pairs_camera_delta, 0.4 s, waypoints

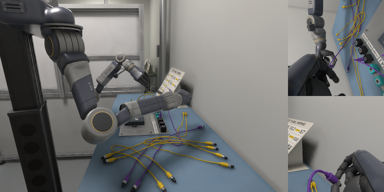R 195 38 864, 16 50 85, 67 -69 28, 2, tips 17 34 106, 18 58 108, 7 45 63, -10 43 56, -22 42 51. L 19 -55 960, 67 66 36, -25 -25 93, 13, tips 15 -27 125, 15 -66 125, 6 -44 75, -10 -40 66, -22 -39 59. Base. Camera 405, -1 -96 -26

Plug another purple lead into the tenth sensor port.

R: position x=-48 y=-14 z=+23 rotation rx=+7.9 ry=+3.8 rz=+2.0 grip=-2 thumb thumb_x=+1 thumb_y=+6 thumb_z=-2 index index_x=+2 index_y=-7 index_z=-4 middle middle_x=+0 middle_y=+0 middle_z=+1 ring ring_x=+0 ring_y=+0 ring_z=+0 little little_x=+0 little_y=+0 little_z=+0 | L: position x=+55 y=+11 z=-66 rotation rx=+1.4 ry=+23.2 rz=-6.6 grip=-1 thumb thumb_x=+0 thumb_y=+0 thumb_z=+0 index index_x=+0 index_y=+0 index_z=+0 middle middle_x=+0 middle_y=+0 middle_z=+0 ring ring_x=+0 ring_y=+0 ring_z=+1 little little_x=+0 little_y=+0 little_z=+0 | base forward=+0 left=+0 turn_left=+0.0
